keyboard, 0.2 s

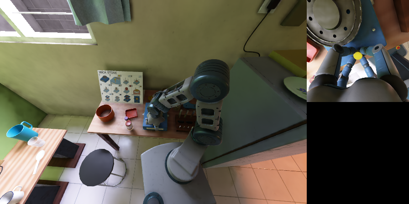R 12 697 344, 0 99 12, 19 12 -97, 24, tips 0 -21 158, 22 0 158, 0 22 158, -21 0 158. Base. Head -11 52. Camera 773, 0 79 61, 100 0 0

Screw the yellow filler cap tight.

> d1 f1 e22 j2 x17 thumb 0 9 -5 index -15 0 -8 middle 0 -14 -8 ring 15 0 -8
